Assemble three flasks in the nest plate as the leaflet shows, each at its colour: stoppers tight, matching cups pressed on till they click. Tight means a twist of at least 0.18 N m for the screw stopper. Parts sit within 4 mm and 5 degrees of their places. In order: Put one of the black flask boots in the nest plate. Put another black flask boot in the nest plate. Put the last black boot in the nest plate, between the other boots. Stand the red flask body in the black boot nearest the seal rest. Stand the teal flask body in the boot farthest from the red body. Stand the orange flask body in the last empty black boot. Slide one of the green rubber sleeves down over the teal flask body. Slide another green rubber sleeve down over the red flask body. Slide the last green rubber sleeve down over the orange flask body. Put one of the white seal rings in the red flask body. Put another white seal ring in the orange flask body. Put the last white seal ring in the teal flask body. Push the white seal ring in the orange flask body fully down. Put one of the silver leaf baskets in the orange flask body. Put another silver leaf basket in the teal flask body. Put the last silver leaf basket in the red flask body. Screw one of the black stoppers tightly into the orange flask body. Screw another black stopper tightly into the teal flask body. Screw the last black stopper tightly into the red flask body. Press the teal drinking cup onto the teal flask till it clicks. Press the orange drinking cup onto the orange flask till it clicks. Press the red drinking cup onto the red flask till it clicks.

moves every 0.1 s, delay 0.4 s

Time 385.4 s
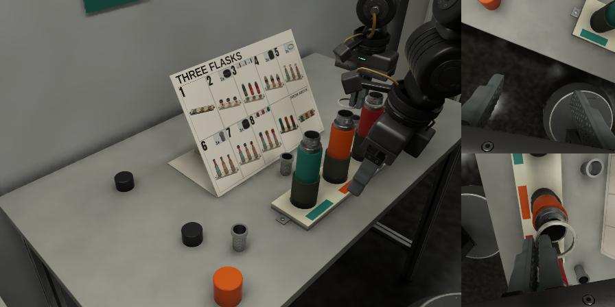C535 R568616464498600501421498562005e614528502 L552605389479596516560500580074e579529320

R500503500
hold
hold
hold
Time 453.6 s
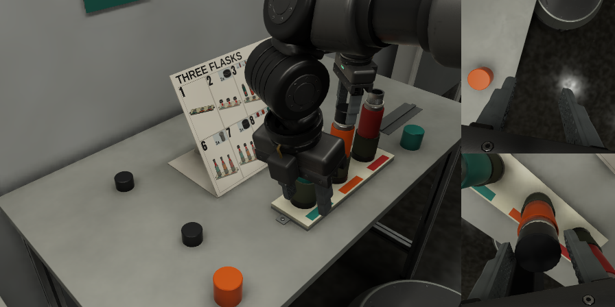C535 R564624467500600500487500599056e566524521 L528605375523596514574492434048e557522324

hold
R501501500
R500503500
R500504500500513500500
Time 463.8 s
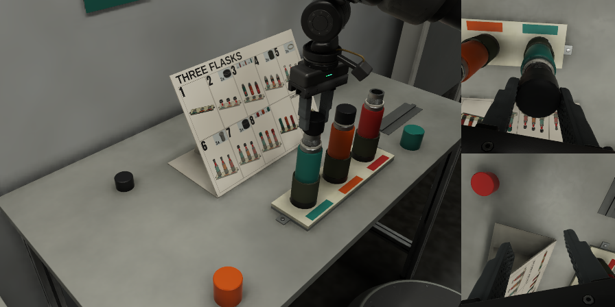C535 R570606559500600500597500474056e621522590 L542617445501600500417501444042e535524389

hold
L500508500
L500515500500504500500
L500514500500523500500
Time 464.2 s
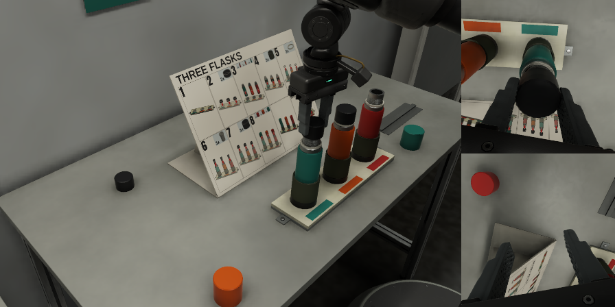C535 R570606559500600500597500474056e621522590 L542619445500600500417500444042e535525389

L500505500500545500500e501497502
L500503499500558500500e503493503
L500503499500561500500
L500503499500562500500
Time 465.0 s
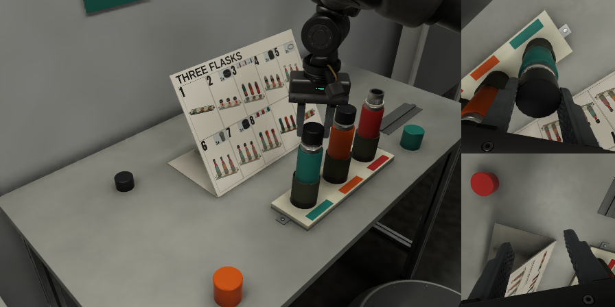C535 R571606559500600500597500474056e621522590 L543622445500600500409500542042e535525391

L499503500500562500500
L499503499500562500500e504494504
L499503499500562500500
L500503499500562500500
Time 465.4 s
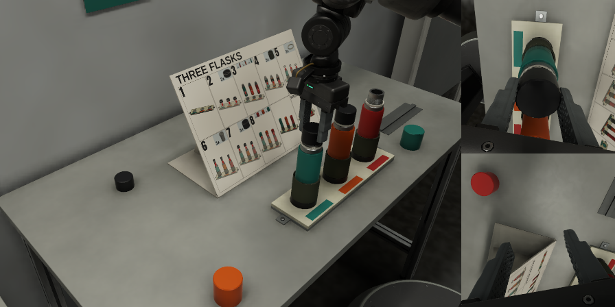C535 R571606559500600500597500474056e621522590 L543622445500600500461500592042e536522392

L499503499500562500500e503494504
L499503499500561500500
L499503500500561500500
L500503500500562500500e504494504
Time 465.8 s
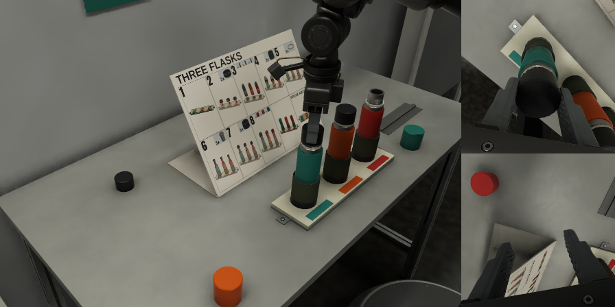C535 R571606559500600500597500474056e621522590 L543622445500600500544501590042e538520393

L499503500500562500500
L499503499500562500500
L499503500500562500500e504493505
L499503500500562500500
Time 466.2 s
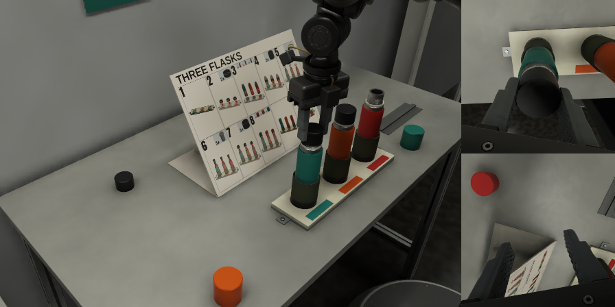C535 R571606559500600500597500474056e621522590 L542622445500600500596500528042e539517395

L500503500500562500500
L500503500500562500500e499502500
L499503499500562500500
L499503499500562500500
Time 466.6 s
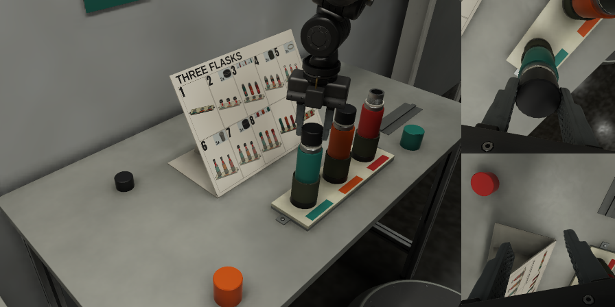C535 R571606559500600500597500474056e621522590 L542623445500600500584500446042e541514396

L499503500500557500500
L500502500500539500500
L500500500500517500514
hold
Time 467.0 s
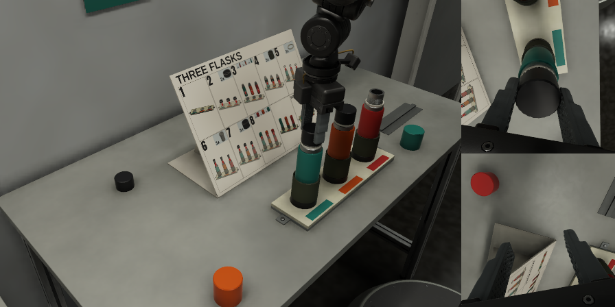C535 R571606559500600500597500474056e621522590 L542623445500600500516500401042e542513396

hold
hold
L500499500500496500500
L500500500500476500500
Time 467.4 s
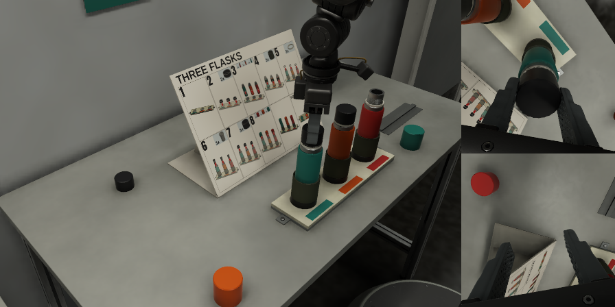C535 R570606559500600500597500474056e621522590 L542623445500600500481500402055e542512397

L500500500500453500500
L500500500500439500500
L499500499500435500500e496506496
L500500499500435500500
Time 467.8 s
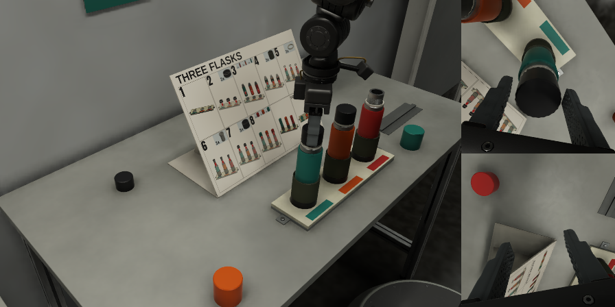C535 R571606559500600500597500474056e621522590 L542623445500600500493500400056e542513397

L500500500500436500500
L501500500500437500500
L500500500500436500500e496507497
L500500500500436500500
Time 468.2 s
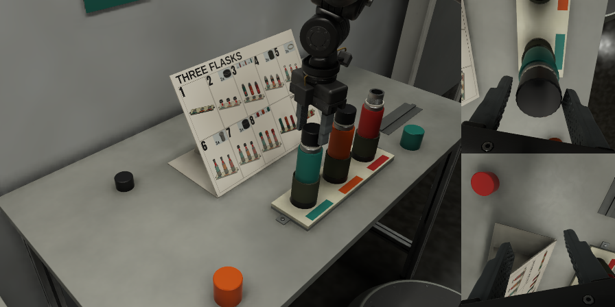C535 R570606559500600500597500474056e621522590 L542623445500600500579500438056e540516395

L500500500500436500500
L501500500500436500500e497506498
L500500500500436500500
L500500500500436500500
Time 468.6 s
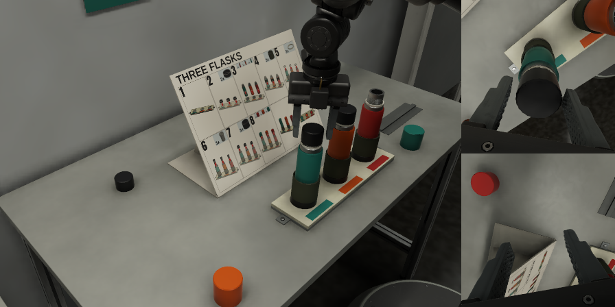C535 R570606559500600500597500474056e621522590 L542623445500600500598500522056e538519393

L500500500500436500500
L500500499500436500500e497506498
L500500499500436500500
L501500499500435500500
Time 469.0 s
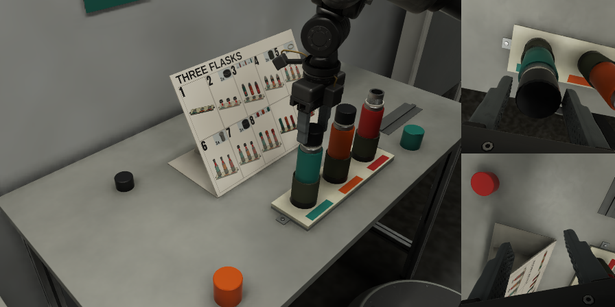C535 R571606559500600500597500474056e621522590 L542623445500600500545500589056e537522392

L501500500500436499500e498507499
L500500500500436499500
L500500500500435500500
L500500500499436500500
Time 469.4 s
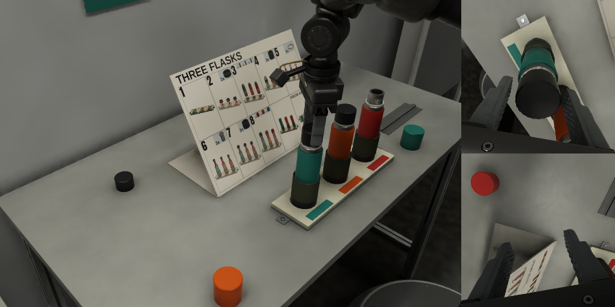C535 R570606559500600500597500474056e621522590 L542623445500600500470500595056e535525391

L501500500499436500500e498506501
L500500500500436500500
L500500500500436500500
L500500500500436500500e497507497
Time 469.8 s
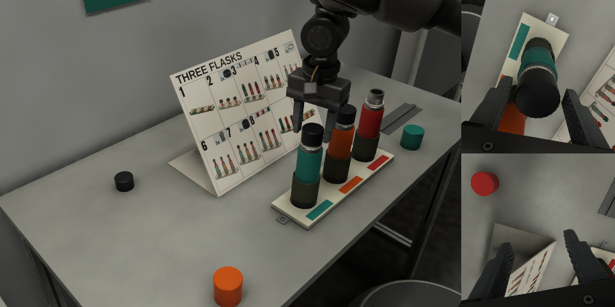C535 R570606559500600500597500474056e621522590 L542623445500600500404500526056e534528390

L500500499500440500500
L500500500500460500500
L501500500500483500500
hold
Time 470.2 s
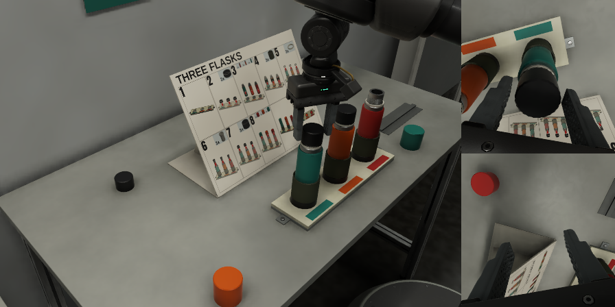C535 R570606559500600500597500474056e621522590 L542623445500600500418500442056e533531389

hold
hold
L500500500500501500476
hold
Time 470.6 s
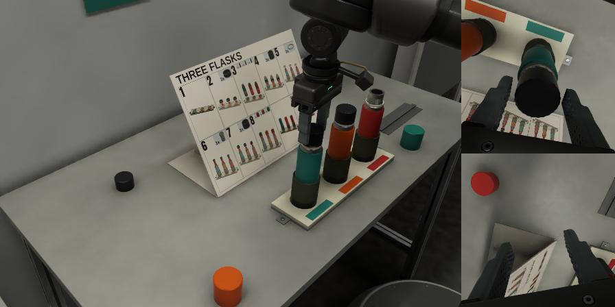C535 R570606559500600500597500474056e621522590 L542623445500600500435500424056e533532389

hold
hold
hold
hold
L500501500
